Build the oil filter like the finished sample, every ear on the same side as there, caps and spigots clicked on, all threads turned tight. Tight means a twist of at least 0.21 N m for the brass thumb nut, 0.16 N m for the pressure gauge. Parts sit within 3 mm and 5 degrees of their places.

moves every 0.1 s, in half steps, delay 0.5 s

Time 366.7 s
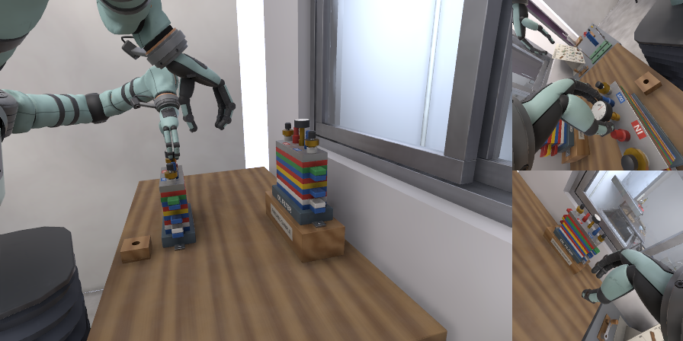C517 R477520381500600500590500544033t513516605i520562605m506562606e473473296 L443545441500600501440500580044t513489604i520432605m506432606e369518493

Li500504500m500505500
Lt500501500i500499500m499500500
Lt500495499i499502499m500502499
Lt501488498i499505499m500505498
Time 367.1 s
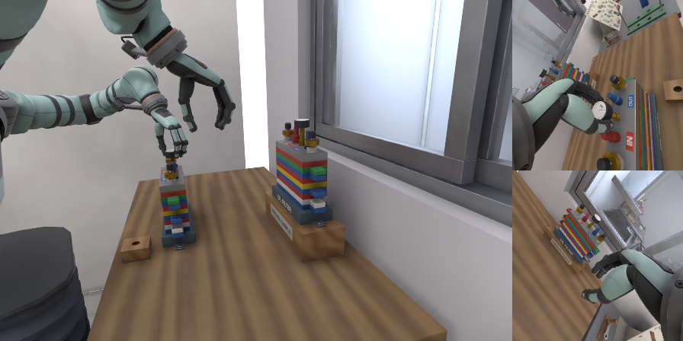C517 R478520380500600500590500544033t513516605i520562605m506562606e473473296 L443545440501600500414500551034t513484604i520438605m506438605e365519494

L496496499500502500500t501484497i499508499m500507498
L497496497500512500500m500507498
L499498499500524500500t501485496i499509498m500509497
L499498499500538500500m500509498
L499498499500554500500
L497498500501578501500
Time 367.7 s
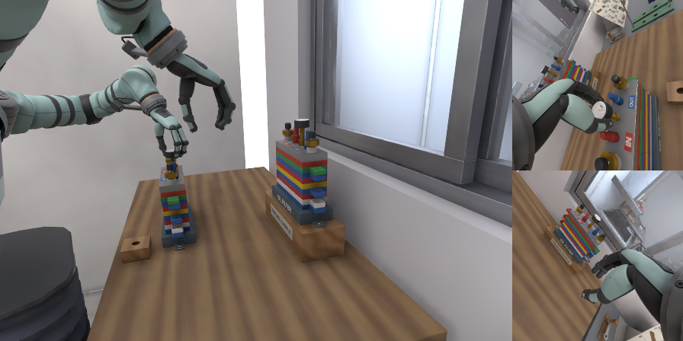C517 R478520381500600500590500544033t513516605i520562605m506562606e473473296 L443545440501600500413500549030t513482604i520440605m505439605e365519494

L497498500501600501500
L499498499500612500500
L499498499500614500500
L499498499501614499500
